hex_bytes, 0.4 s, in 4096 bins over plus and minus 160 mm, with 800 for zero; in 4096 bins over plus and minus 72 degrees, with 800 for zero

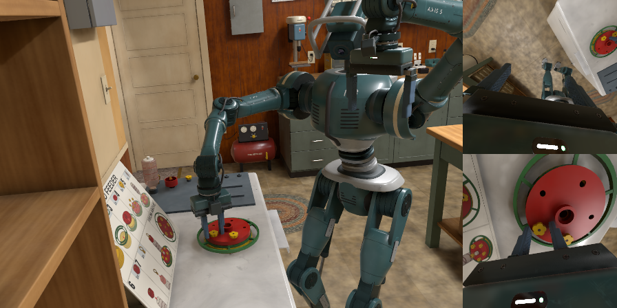R -101 600 1006, -1 100 0, 93 1 38, 36. L 291 209 799, 0 100 0, -67 0 74, 110. Base. Camera 653, -3 34 94, 100 8 0

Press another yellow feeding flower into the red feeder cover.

81780374E800800800ABA800800800800800800000800800800
